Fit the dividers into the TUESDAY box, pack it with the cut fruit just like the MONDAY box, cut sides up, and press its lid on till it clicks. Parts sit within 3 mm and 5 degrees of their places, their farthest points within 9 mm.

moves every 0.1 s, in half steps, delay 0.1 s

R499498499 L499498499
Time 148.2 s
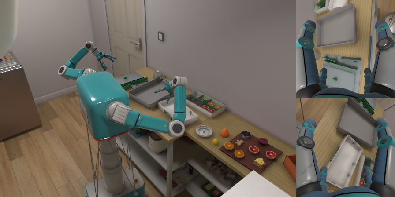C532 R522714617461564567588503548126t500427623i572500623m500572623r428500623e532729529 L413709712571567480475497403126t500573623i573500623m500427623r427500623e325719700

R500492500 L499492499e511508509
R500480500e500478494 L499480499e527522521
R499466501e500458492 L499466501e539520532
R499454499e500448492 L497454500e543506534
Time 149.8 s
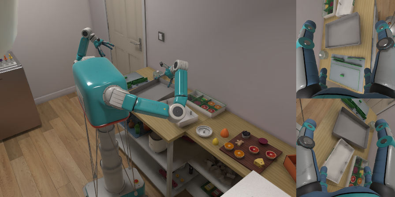C532 R522688617461564567588503548126t500427623i572500623m500572623r428500623e532699525 L413683712571567479475497403126t500573623i573500623m500427623r427500623e351713715

hold
hold
E505500
E520498
E538496
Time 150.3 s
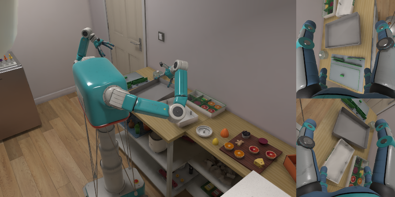C532 R522688617461564567588503548126t500427623i572500623m500572623r428500623e532699525 L413682712571567479475497403126t500573623i573500623m500427623r427500623e350713715

E544495
E533497
hold
hold
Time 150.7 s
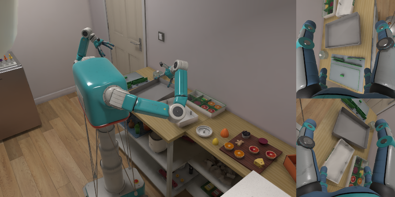C532 R522688617461564567588503548126t500427623i572500623m500572623r428500623e532699525 L413682712571567479475497403126t500573623i573500623m500427623r427500623e350713715

hold
hold
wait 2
E497500
E481500
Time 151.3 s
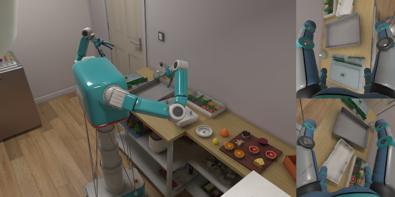C532 R522688617461564567588503548126t500427623i572500623m500572623r428500623e532699525 L413682712571567479475497403126t500573623i573500623m500427623r427500623e350713715

E453500
E420500
E389500
E367500
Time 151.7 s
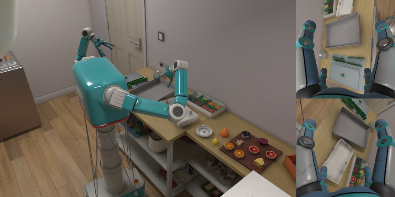C532 R522688617461564567588503548126t500427623i572500623m500572623r428500623e532699525 L413682712571567479475497403126t500573623i573500623m500427623r427500623e350713715

E356500
E358500
E373500
E400500
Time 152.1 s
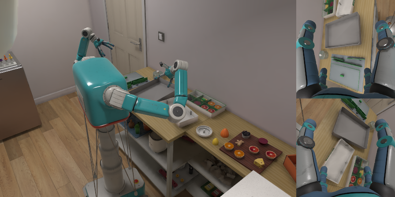C532 R522688617461564567588503548126t500427623i572500623m500572623r428500623e532699525 L413682712571567479475497403126t500573623i573500623m500427623r427500623e350713715

E435500
hold
hold
hold
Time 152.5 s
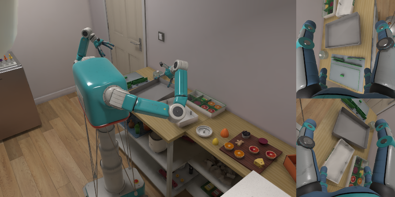C532 R522688617461564567588503548126t500427623i572500623m500572623r428500623e532699525 L413682712571567479475497403126t500573623i573500623m500427623r427500623e350713715

hold
hold
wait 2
B499500496
B497500488
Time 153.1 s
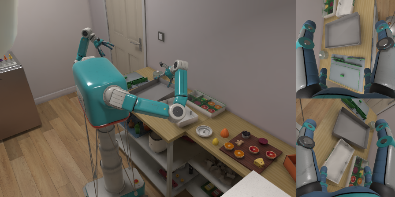C532 R522688617461564567588503548126t500427623i572500623m500572623r428500623e532699525 L413682712571567479475497403126t500573623i573500623m500427623r427500623e350713715

B494500475
R496496496 L498496498 B491500462
B488499452
R500498498 B486498443
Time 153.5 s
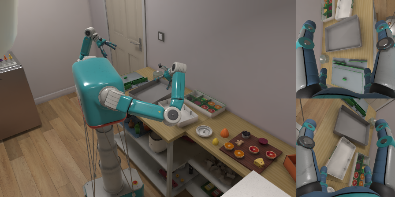C532 R519688607468564570592503539126t500427623i572500623m500572623r428500623e521698514 L420682711569567473466497406126t500573623i573500623m500427623r427500623e358713720

R502498498 L502498500 B484497432
B482496423
L500498500 B481495414
B480494405
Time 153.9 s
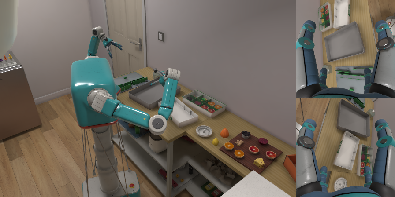C532 R515688591478564574596503526126t500427623i572500623m500572623r428500623e506699501 L431682708564567463453497412126t500573623i573500623m500427623r427500623e369713725

R501498497 L502498499 B480493399
B481492395
L500498500 B482491395
B484489398
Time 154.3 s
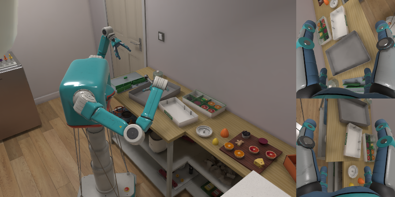C532 R502688566496564577600503503126t500427623i572500623m500572623r428500623e470698479 L449682700554567449434497425126t500573623i573500623m500427623r427500623e395713731

B485488404
B487487413
B489486423
B491485436
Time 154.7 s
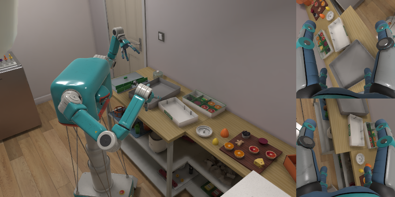C532 R492688550509564577599503486126t500427623i572500623m500572623r428500623e448698471 L462682691545567441422497437126t500573623i573500623m500427623r427500623e411713731

R503500500 L500498500 B494484452
B496483468
R503498503 L499500501
hold
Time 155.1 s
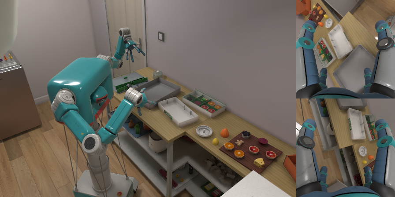C532 R486688540517564575597503476126t500427623i572500623m500572623r428500623e431699466 L470682684538567437416497446126t500573623i573500623m500427623r427500623e426713729

hold
hold
hold
hold
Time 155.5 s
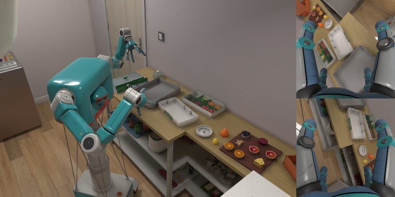C532 R486688540517564575597503475126t500427623i572500623m500572623r428500623e430698466 L470682684538567436416497446126t500573623i573500623m500427623r427500623e427713729

B500500500 E501500
E512500
E534501
E564502
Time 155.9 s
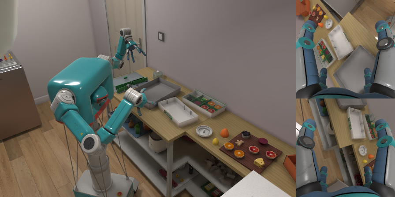C532 R486688540517564575597503475126t500427623i572500623m500572623r428500623e431698466 L471682684538567436416497446126t500573623i573500623m500427623r427500623e427713729

E594504
E621505
E642506
E656507
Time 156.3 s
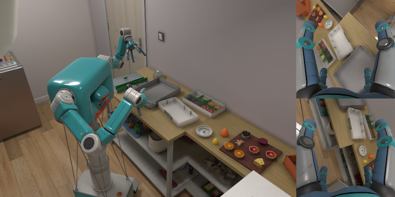C532 R486688540517564575597503475126t500427623i572500623m500572623r428500623e430698466 L471682684538567436416497446126t500573623i573500623m500427623r427500623e427713729

E662507
E660507
E649507
E630506
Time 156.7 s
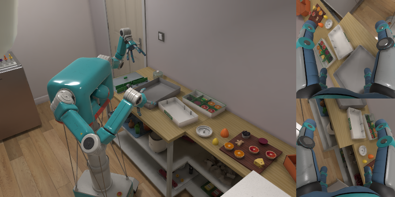C532 R486688540517564575597503475126t500427623i572500623m500572623r428500623e430698466 L471682684538567436416497446126t500573623i573500623m500427623r427500623e427713729

E604505
E573503
hold
hold
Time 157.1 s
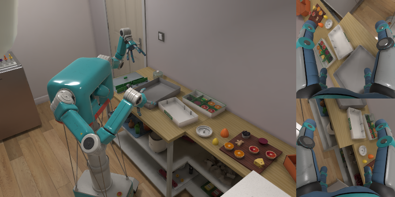C532 R486688540517564575597503475126t500427623i572500623m500572623r428500623e430698466 L470682684538567436416497446126t500573623i573500623m500427623r427500623e427713729

hold
hold
hold
hold
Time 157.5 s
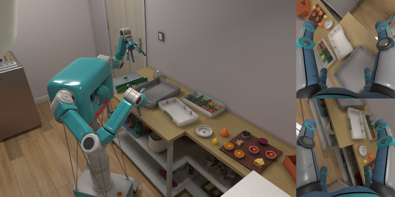C532 R486688540517564575597503475126t500427623i572500623m500572623r428500623e430698466 L471682684538567436416497446126t500573623i573500623m500427623r427500623e427713729

hold
L500494483490504510500t500494500i494500500m500506500r506500500e490490507
L501490462478506523500t500488500i488500500m500512500r512500500e492484509
L506486445465506536500t500488500i488500500m500512500r512500500e504488504
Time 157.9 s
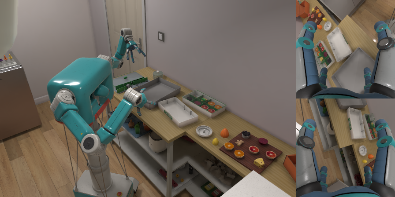C532 R486688540517564575597503475126t500427623i572500623m500572623r428500623e430698466 L470682680531565431415486449120t500567624i567500624m500433624r433500624e426711730

L511482433453504546500t500491500i489500500m500511500r511500500e513496498
L523480436445498552500t500494500i489500500m500511500r511500500e507510496
L534480447442488555500t500495500i489500500m500511500r511500500
L547484465443478554500t500495500i489500500m500511500r511500500
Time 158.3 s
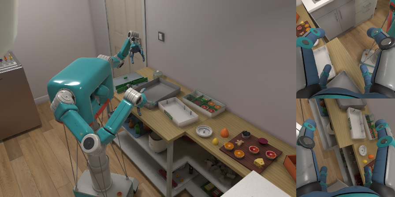C532 R486688540517564575597503475126t500427623i572500623m500572623r428500623e430698466 L475677666512541410431438463096t500556624i553500624m500447624r447500624e428712729

L559488482447472549500t500494500i489500500m500511500r511500500
L564494497456468543500t500493500i489500500m500511500r511500500
L565500510463464539500t500492500i488500500m500512500r512500500
L564506520468464533500t500491500i488500500m500512500r512500500
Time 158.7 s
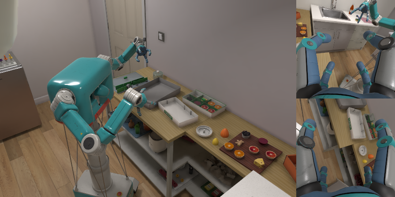C532 R486688540517564575597503475126t500427623i572500623m500572623r428500623e430698466 L489675664524514404465409478075t500548624i540500624m500460624r460500624e426717727

L563512527472464529500t500491500i488500500m500512500r512500500
L560516533477464527500t500489500i487500500m500513500r513500500e476502502
L556518537479466524500t500488500i487500500m500513500r513500500e473498505
L553522543482466522500t500487499i487500499m500513499r513500499
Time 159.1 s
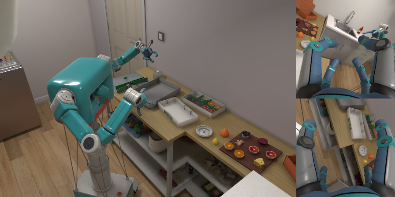C532 R486688540517564575597503475126t500427623i572500623m500572623r428500623e430698466 L503678671546504411490401490048t500536624i526500624m500474624r474500624e421718727

L552526547485464522500t500487499i493500499m500507499r507500499
L548530551485464522500t500487500i494500500m500506500r506500500
L545532554486464520500t500493500i499500500m500501500r501500500
L542534560488462519500t500495497i488500495m500512495r512500495
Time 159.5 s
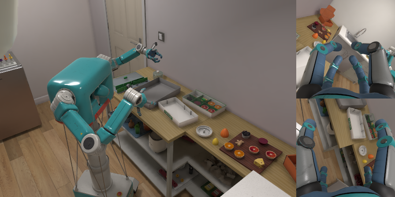C532 R486688540517564575597503475126t500427623i572500623m500572623r428500623e430698466 L515685682567504426508400501025t500521623i518500623m500482623r482500623e416717728

L538536564490462519500t500497500i499500500m500501500r501500500
L531538569490462519500t500494498i492500497m500508497r508500497
L528540572492462517500t500488495i486500492m500514492r514500492
L524542576495462517500t500499501i503500501m500497501r497500501
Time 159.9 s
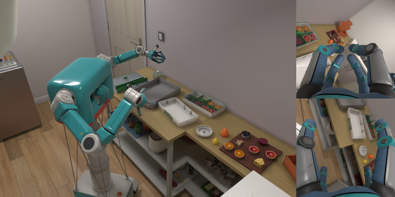C532 R486688540517564575597503475126t500427623i572500623m500572623r428500623e430698466 L523694697585511448520403512009t500514620i509500620m500491620r491500620e410712731

L520544580495460517500
L514544583496458518500
L507546588496458518500i505500502r495500502
L499546591498458517500m500498501e486462509
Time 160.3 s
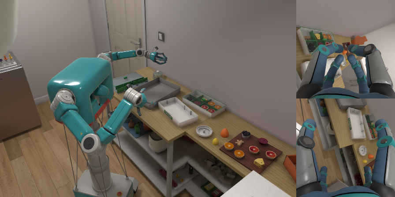C532 R486688540517564575597503475126t500427623i572500623m500572623r428500623e430698466 L527705716594522475528407523018t500516623i516500622m500484622r484500622e405699735

L495548595499458518500e490510496
L488546599498456520500e493542487
L479546602499454521500e494552483
L468546603502452521500e494540486
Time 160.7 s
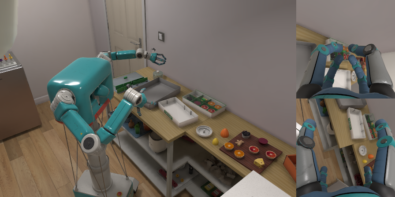C532 R486688540517564575597503475126t500427623i572500623m500572623r428500623e430698466 L525715735594534502532411532019t500516623i516500623m500484623r484500623e403702734

L460544603502452521500
L453542601500452523500
L444542599499454524500
L435540593501454525500e493494502
